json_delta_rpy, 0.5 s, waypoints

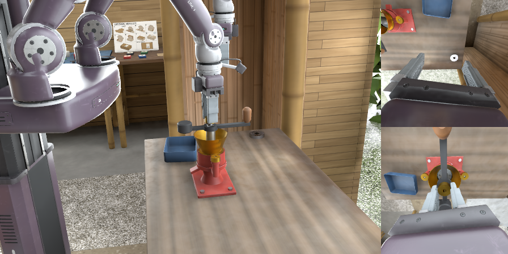R 412 50 211, -1 1 -100, 36 -93 -1, 31. L 454 321 318, 0 0 -100, 0 100 0, 94. Base. Camera 453 -956 552, -9 93 -35, 100 8 -5

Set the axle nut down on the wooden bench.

{"right": {"position": {"x": 1.5, "y": -4.3, "z": 18.1}, "rotation": {"roll": 0.0, "pitch": 0.0, "yaw": -3.4}, "grip": 0.27}, "left": {"position": {"x": 0.0, "y": -0.3, "z": 0.1}}, "base": {"forward": -0.2, "left": 0.0, "turn_left": 0.0}}
